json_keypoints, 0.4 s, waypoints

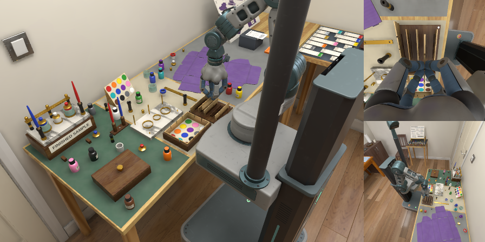R 316 -119 873, 0 2 -100, -77 64 1, 3, tips 0 -10 156, 11 0 157, 0 11 157, -11 0 156. Base. Camera -266 662 1595, 53 -53 -67, -73 -68 -3
{"arm": {"points": [316.4, -120.7, 993.0, 325.2, -125.9, 872.9, 307.8, -111.5, 873.2], "thumb": [0.0, -10.4, 156.4], "index": [11.4, 0.0, 156.5], "middle": [0.0, 11.2, 156.7], "ring": [-10.7, 0.0, 156.4]}, "base": [0.0, 0.0, 0.000]}

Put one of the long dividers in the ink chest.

{"arm": {"points": [335.0, -13.2, 1006.6, 341.7, -9.0, 886.5, 326.3, 3.7, 887.7], "thumb": [0.0, 11.5, 142.0], "index": [-20.4, 0.0, 132.3], "middle": [0.0, -21.4, 132.4], "ring": [20.2, 0.0, 133.2]}}
